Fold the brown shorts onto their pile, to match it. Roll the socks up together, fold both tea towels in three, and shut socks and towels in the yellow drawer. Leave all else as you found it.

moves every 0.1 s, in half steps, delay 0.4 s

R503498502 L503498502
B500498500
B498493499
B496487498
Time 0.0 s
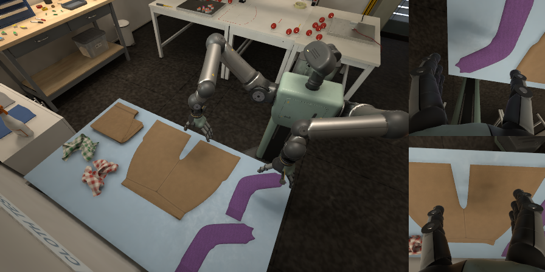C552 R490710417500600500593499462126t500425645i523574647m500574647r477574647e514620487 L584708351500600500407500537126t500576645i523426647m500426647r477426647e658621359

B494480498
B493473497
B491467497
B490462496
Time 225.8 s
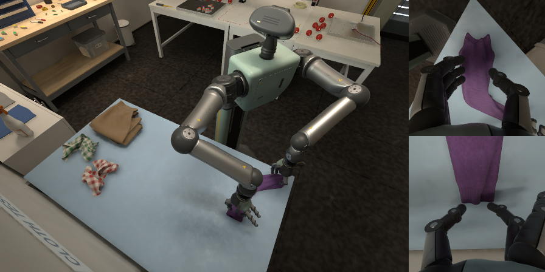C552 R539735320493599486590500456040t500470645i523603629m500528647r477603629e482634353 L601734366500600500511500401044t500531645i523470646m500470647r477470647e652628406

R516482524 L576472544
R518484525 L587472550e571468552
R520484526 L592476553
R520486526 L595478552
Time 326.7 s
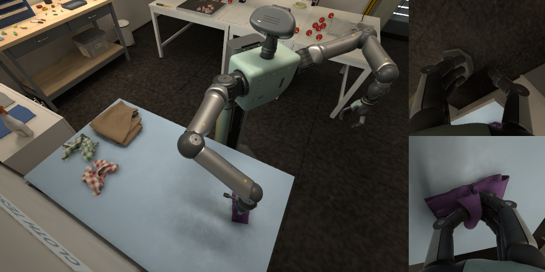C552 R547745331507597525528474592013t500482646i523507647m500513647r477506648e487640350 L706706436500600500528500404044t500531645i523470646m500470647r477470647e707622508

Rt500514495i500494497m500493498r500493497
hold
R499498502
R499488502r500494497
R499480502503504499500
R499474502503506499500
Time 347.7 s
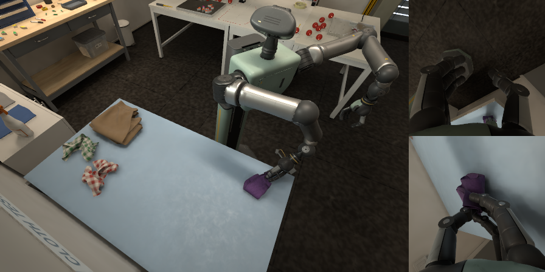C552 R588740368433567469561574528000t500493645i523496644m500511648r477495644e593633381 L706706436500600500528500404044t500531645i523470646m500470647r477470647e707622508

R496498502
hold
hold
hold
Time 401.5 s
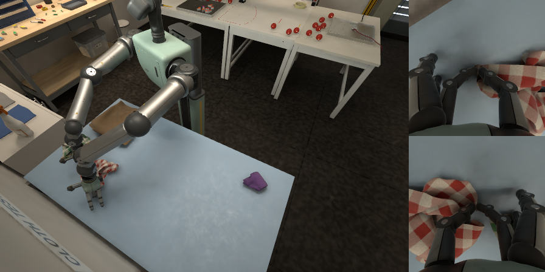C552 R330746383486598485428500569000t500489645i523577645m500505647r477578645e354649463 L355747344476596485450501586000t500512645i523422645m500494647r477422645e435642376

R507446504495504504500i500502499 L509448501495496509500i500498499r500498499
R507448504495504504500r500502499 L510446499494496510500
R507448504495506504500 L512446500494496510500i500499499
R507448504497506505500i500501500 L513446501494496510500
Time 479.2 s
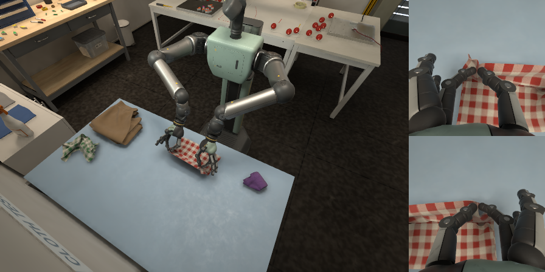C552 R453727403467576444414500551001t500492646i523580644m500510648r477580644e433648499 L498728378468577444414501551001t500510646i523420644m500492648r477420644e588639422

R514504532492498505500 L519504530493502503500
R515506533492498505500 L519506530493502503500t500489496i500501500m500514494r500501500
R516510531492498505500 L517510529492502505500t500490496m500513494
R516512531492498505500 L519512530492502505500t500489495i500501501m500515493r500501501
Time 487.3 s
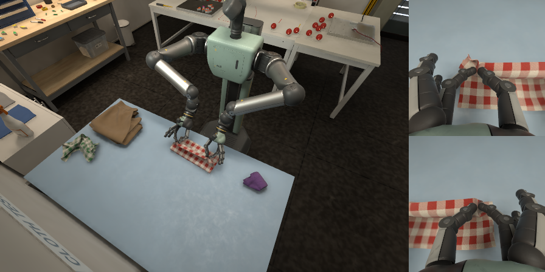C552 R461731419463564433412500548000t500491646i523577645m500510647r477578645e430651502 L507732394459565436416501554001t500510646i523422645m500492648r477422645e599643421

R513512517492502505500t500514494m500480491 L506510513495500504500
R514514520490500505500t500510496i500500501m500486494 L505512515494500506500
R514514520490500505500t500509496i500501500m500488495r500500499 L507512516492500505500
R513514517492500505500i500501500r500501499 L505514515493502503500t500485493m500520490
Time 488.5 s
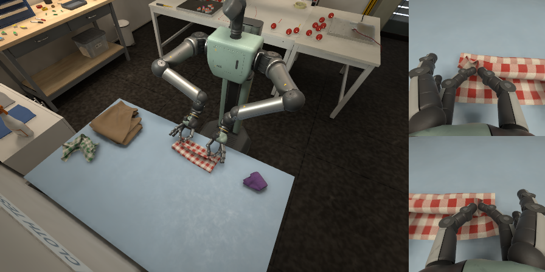C552 R468739427459551424412500548001t500491646i523580644m500510648r477579644e438660494 L510739400455556430416500554001t500510646i523421645m500492648r477421645e602652420

R504508509e539478477 L504508505e488496500
Re521486489 Le493496500
R500500504
hold
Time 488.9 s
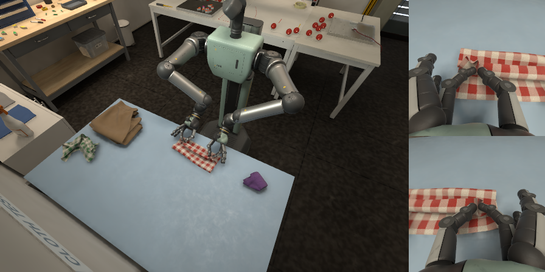C552 R469743429457548423412500548001t500491646i523580644m500510648r477581644e448657487 L511743402455553429416500554001t500510646i523420644m500492648r477420644e602654420

L501500503
hold
hold
hold
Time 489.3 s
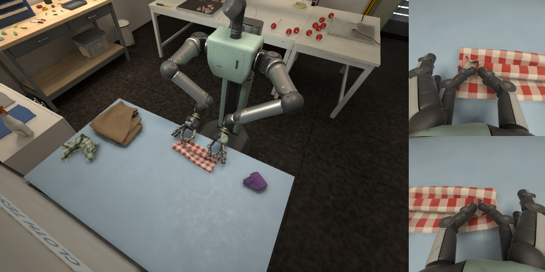C552 R469744430457548423412499548001t500491646i523580644m500510648r477580644e451656486 L511744402454553429416500554001t500510646i523420644m500492648r477420644e601654420

hold
R499492502 L499496502
R497486498 L497494501
R492480493501500498500 L497492501
R491478492 L498490499
R490478489501500498500 L497490498
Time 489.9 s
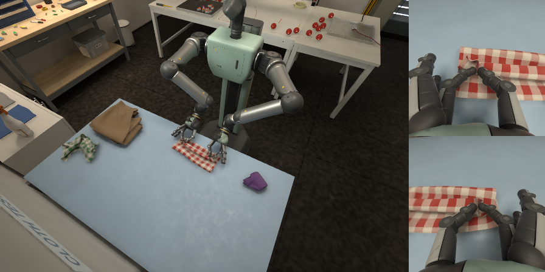C552 R469743429457548423412499548001t500491646i523580644m500510648r477580644e451655486 L511744402454553429416500554001t500510646i523420644m500492648r477420644e601654420

R490478489501500498500 L497490498503500499500
R489480487502500497500 L497490498
R490482485504500498500 L497490498
R489484484504500498500 L495488497501500498500
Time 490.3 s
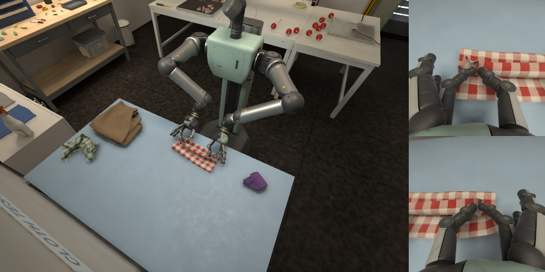C552 R467739426458549424413500548001t500491646i523580644m500510648r477580644e447650488 L511742401454553429416500554001t500510646i523420644m500492648r477420644e602654420

R490486485504500498500 L494488494
R489486484504500498500 L494488494501500498500
R488486481504500498500 L494488494503500499500
R486488480504500498500 L494488494503500499500
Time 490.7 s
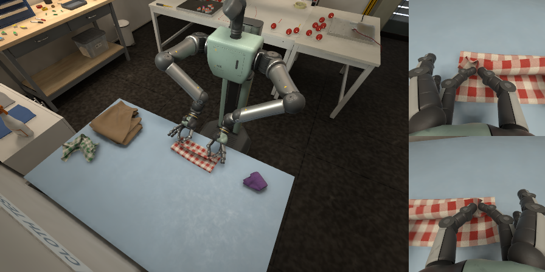C552 R465736423458551425413500549001t500491646i523580644m500510648r477580644e444644491 L510741400455555430416500554001t500510646i523420644m500492648r477420644e603655420

R488490481504500498500 L492488493501500498500
R490492485504498498500 L493490496501500498500
R493494489e484502511 L494492499
R496496495
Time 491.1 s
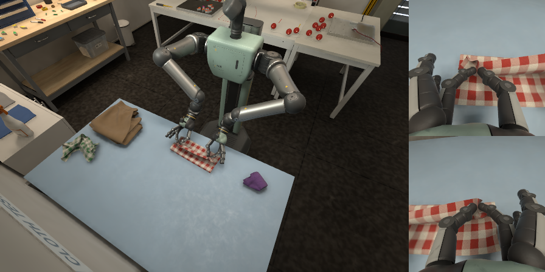C552 R462734418459554426413500549001t500491646i523580644m500510648r477580644e442640493 L509738398455556431416499554001t500510646i523420644m500492648r477420644e604654421

hold
hold
hold
hold
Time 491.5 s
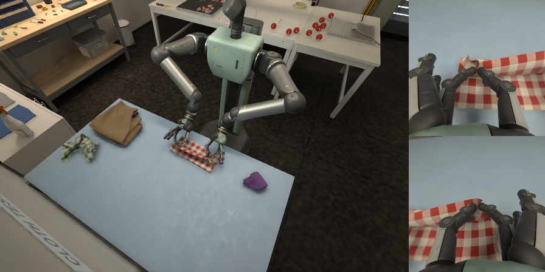C552 R461733415460556427412500548001t500491646i523580644m500510648r477580644e440640495 L508737397455557431416500554001t500510646i523420644m500492648r477420644e603654421

hold
L496498502
hold
hold
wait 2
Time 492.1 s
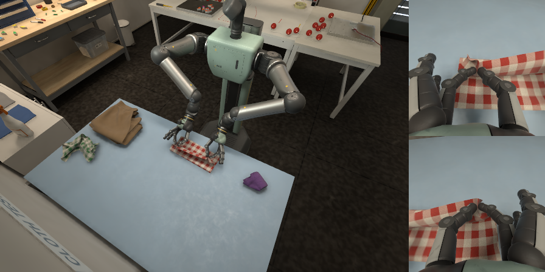C552 R461733415460555427412500548001t500491646i523580644m500510648r477580644e440640495 L507737397455557431416500554001t500510646i523420644m500492648r477420644e603654420

R504502509 L502500504
R506506513497502501500 L506504506
R510510518496502502500 L508508507497500501500
R512514523496500502500 L508510510
R513516524496500502500 L507510511497500501500
R512516523495500504500 L508508510496500502500
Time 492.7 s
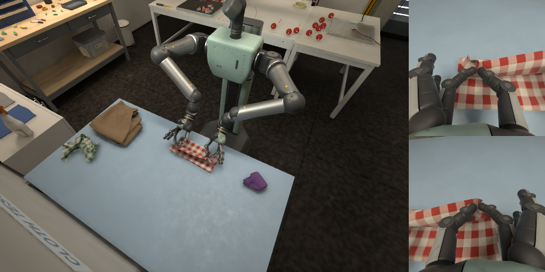C552 R461733416460555427412500548001t500491646i523580644m500510648r477580644e440641494 L508737398455557431416500554001t500510646i523420644m500492648r477420644e603654420

R511518521 L507510509
R511520521496500502500 L508510507
R512520519496500502500 L505510508497500501500
R510520518496500502500 L503508507
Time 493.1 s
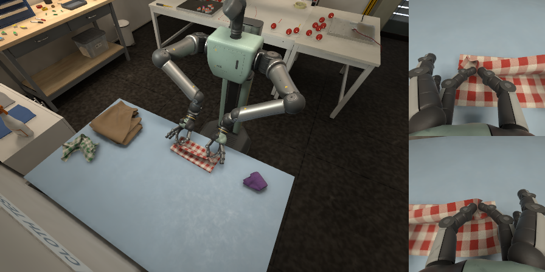C552 R464737421459552425412500548001t500491646i523580644m500510648r477580644e442645492 L509740399455555430416500554001t500510646i523420644m500492648r477420644e603655420

R506516513 L503506507
R505512510 L502504504
hold
R502500504
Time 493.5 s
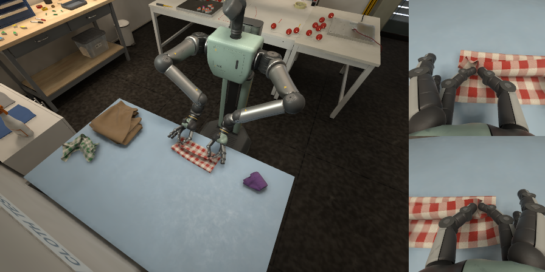C552 R466742424458549424412500548001t500491646i523580644m500510648r477580644e444652490 L511743400455554429416500554001t500510646i523420644m500492648r477420644e602655420

hold
hold
R500498504i500501500 L500498504499500502500
R501498505497500501500t500503498i500506497m500494497r500506497 L501498505t500496497i500494497m500506496r500494497
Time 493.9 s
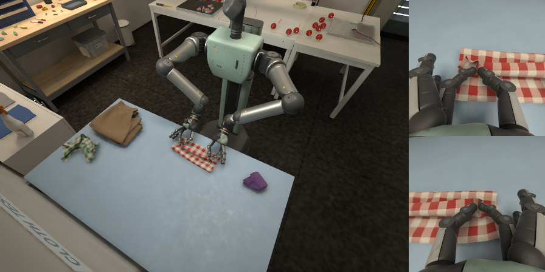C552 R467743425458549424412500548001t500491646i523580644m500510648r477580644e445654489 L511743401455554429416500554001t500510646i523420644m500492648r477420644e602654420

R501498505t500492499i500514492m500505499r500514492 L501498505t500507499i500486492m500494499r500486492
R501498505t500485499i500514492m500512499r500518488 L501500505t500514499i500482489m500486499r500482489
R501498505t500484499i500513491m500514499r500516489 Lt500515500i500484489m500484500r500484489
R503498507i500510492m500510500r500509493 L501498505t500511500i500490492m500489500r500490492
R506496513503500499500t500494500i500505496r500506495 L504496512503500499500t500505500
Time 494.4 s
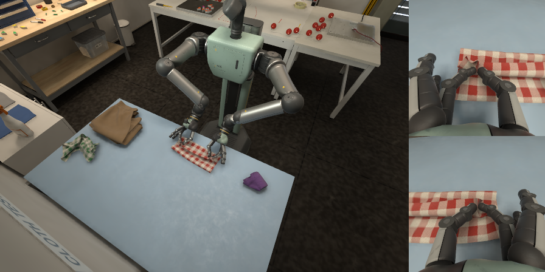C552 R467744426458548423412500548001t500491646i523583643m500510647r477583643e445655489 L511743401454553429416500554001t500510646i523417643m500492647r477417643e602654420

R508494519505500499500r500502498 L509494517504500498500m500499500r500497497
R508494521507500497500i500504496 L510494518504500498500i500497497
R510492522505500496500i500503497 L511492516504500498500e523516500
R510492522508500495500e500482500 L510494518505500496500r500496497
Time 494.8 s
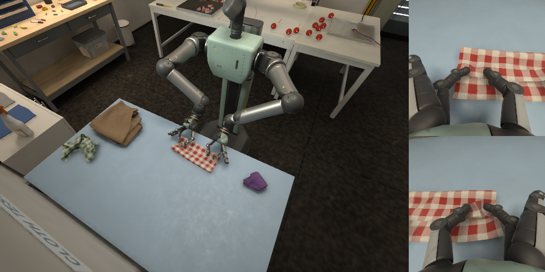C552 R467743426458548423412500548027t500477645i523597634m500522646r477601631e445655489 L511744402454553429416500554029t500524645i523400631m500477646r477400631e602654420

R508492521508500495500i500502498e504474498 L510492518505500496500
R508484521510500495500e504460500 L509484517508500495500r500498498
R509476520513500494500e503440507 L509476517511500493500
R508470519514500492500e500434512 L510472515512500491500
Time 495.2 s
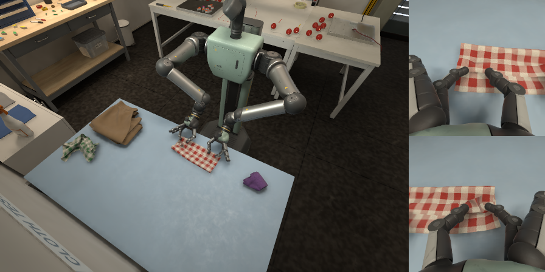C552 R469743431459553426412500548029t500475645i523601630m500523646r477602629e444653490 L514743405455556431416500554030t500524645i523400631m500477646r477400631e607658421

R508472519515502490500e492446516 L510472515512500491500e491490499
R508472519515502490500 L510470515511498493500e489488498
R506474518514500492500 L510474515510498492500
R502482513 L504482512506500494500
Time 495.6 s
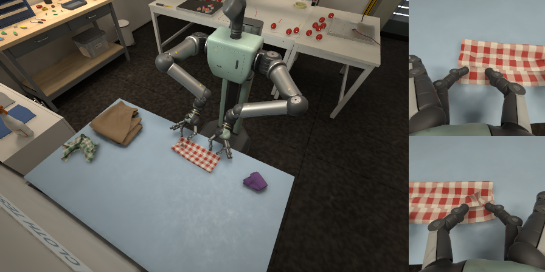C552 R471739434462561430412500548029t500475645i523602629m500523646r477602629e446642491 L516739409457563435416499555030t500524645i523400631m500477646r477397629e609658421

R501492505504500498500 L500492504
hold
hold
hold
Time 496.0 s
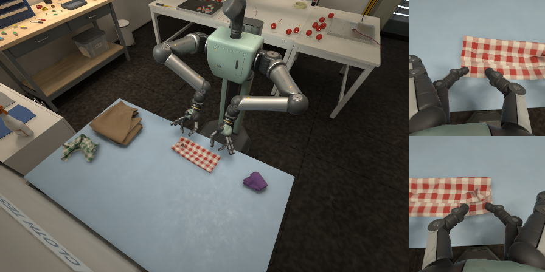C552 R472734438466570437412500548029t500475645i523602629m500523646r477602629e443635494 L518734412461570440416500554030t500524645i523400631m500477646r477397629e607655421

hold
R498500503
hold
hold
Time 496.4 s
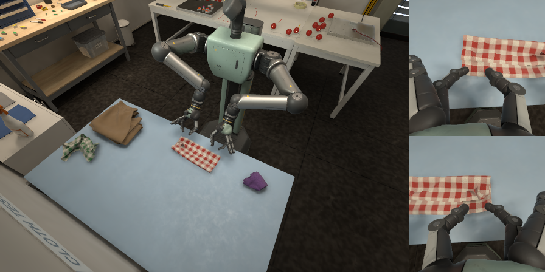C552 R472733438466571438412500548029t500475645i523602629m500523646r477602629e442635495 L518734412461570440416500554030t500524645i523400631m500477646r477397629e607655421

hold
R488492504503500499500 L487492502502498497500t500504500m500497500
R474484505505500499500 L472486500507496492500t500507500m500493500
R460478509508500495500 L454480498509496489500t500510500m500490500e429466497
R450476510509500493500 L445478495513494487500t500511500m500489500e415446502
